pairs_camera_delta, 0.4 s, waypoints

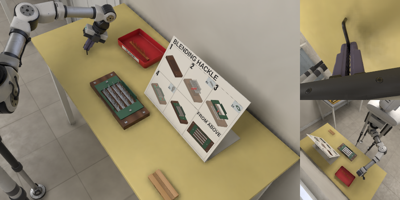R -321 -267 1469, -56 61 56, 80 22 56, 4. Base. Camera 1008, 0 -63 -78

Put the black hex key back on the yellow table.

position x=+7 y=+9 z=+15 rotation rx=+5.5 ry=+19.3 rz=-15.4 grip=-4 | base forward=+0 left=+0 turn_left=+0.0
